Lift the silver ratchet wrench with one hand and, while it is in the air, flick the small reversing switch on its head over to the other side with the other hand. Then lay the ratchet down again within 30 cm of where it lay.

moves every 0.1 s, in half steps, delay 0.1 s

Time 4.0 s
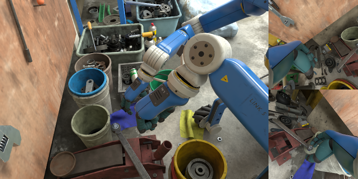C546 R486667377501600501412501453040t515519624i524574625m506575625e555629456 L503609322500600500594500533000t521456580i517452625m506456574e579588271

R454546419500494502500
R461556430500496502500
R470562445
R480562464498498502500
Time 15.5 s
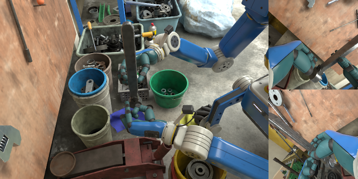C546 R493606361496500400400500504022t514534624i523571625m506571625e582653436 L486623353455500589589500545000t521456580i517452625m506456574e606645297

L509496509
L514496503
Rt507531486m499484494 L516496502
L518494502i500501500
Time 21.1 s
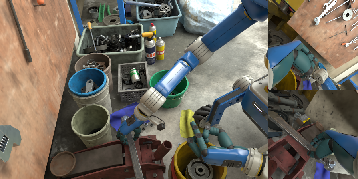C546 R482695362501600500403501475022t516533624i524571625m506570625e558640433 L531620328455500589589500545000t521456580i517453624m506456574e650644272

R502506500
R500498500
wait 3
R500498500t503524491i499488497m500489496
Rt501508498i500496499m500496499
Rt500499500i500501500m500501500
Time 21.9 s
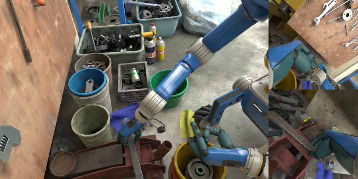C546 R482697362500600500403500475024t516532624i524571625m506571625e559641433 L531620328455500589589500545000t521456580i517453624m506456574e650644272

Rt500497500i500503500m500503500
Rt500495500i500505500m500505500
Rt500477499i500518500m500518500
Rt500468498i500519500m500519500
Rt500468497i500511500m500511500
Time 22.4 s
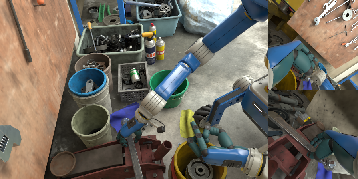C546 R482697362500600500403500475047t515520624i524583625m506582625e559641433 L531620328455500589589500545000t521456580i517453624m506456574e650644272

Rt500486499i500501500
Rt500501501
Rt500507502m501499500
Rt500506501
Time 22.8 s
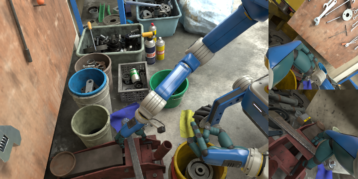C546 R482697362500600500403500475071t515502624i524588625m506589625e559641433 L531620328455500589589500545000t521456580i517453624m506456574e650644272

hold
hold
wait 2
R500494500
R500484500
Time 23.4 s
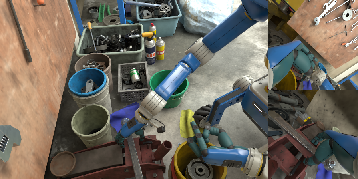C546 R482697362500600500403500475068t515505624i524588625m507588625e559641433 L531620328455500589589500545000t521456580i517453624m506456574e650644272

R500472500
R500454502
R502438502e486486515
R508422503e484482518
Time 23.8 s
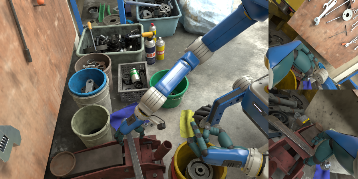C546 R482688362500600500403500475068t515505624i524588625m507588625e557639435 L531620328455500589589500545000t521456580i517453624m506456574e650644272

R516414506
R525408509
R533410511
R535412512
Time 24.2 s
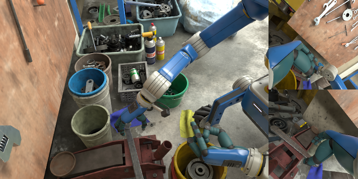C546 R488668364500600500403500475068t515505624i524588625m507588625e555636440 L531620328455500589589500545000t521456580i517453624m506456574e650644272

R533418511
R521448506
R508480503
hold
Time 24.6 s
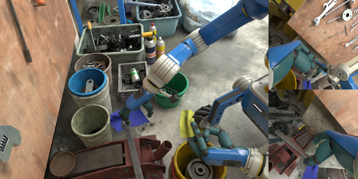C546 R492659365500600500403500475068t515505624i524588625m507588625e554635442 L531620328455500589589500545000t521456580i517453624m506456574e650644272

hold
hold
hold
R500498500
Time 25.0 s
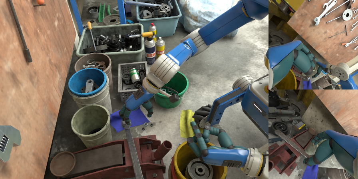C546 R491659365500600500403500475068t515505624i524588625m507588625e554635442 L531620328455500589589500545000t521456580i517453624m506456574e650644272

hold
R500498500
hold
hold
